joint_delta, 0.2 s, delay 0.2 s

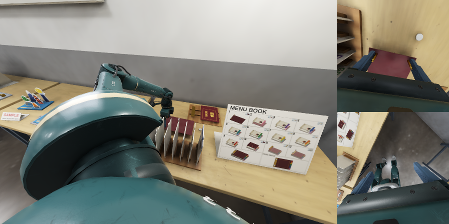R joints 139 44 -108 106 -52 97 -120, 375 -182 457, 0 0 -100, 0 -100 0, 110. L joints 86 84 -119 84 -87 57 132, 353 557 56, 0 0 -100, 74 67 0, 95. Torso joints 485. Base. Head 59 40. Camera 73 73 602, 40 65 -64, 86 -52 0

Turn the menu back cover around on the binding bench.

R500500500500500500500500 L492472507442533504392490 B500500500 E500500
